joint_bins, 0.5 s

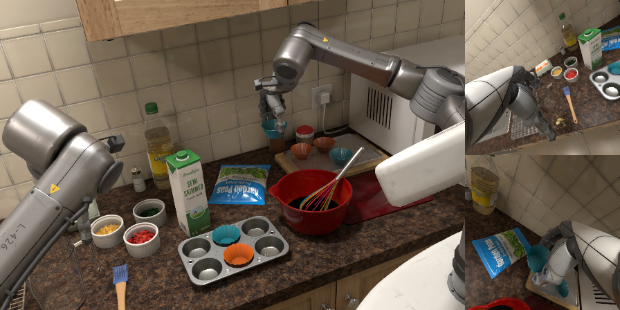R joints 88 52 -56 72 -117 86 -132, 767 -210 228, 0 -1 -100, 97 -23 0, 68, tips 12 8 134, 26 92 136, 7 92 136, -11 44 67. L joints 64 85 -23 128 86 -96 58, 543 341 311, 0 0 -100, -100 0 0, 104, tips 9 10 133, 25 -112 135, 7 -113 135, -11 -113 131. Torso joints 686. Base. Camera -110 371 735, 78 -39 -49, -50 -86 -10

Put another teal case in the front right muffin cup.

124 123 129 185 139 129 144 161 128 128 128 128 128 128 128 128 128 128 128 128 128 128 128 128 128 128 128 255 128 128 128 128 128 128 128 128 128 128 128 128 128 128 128 128
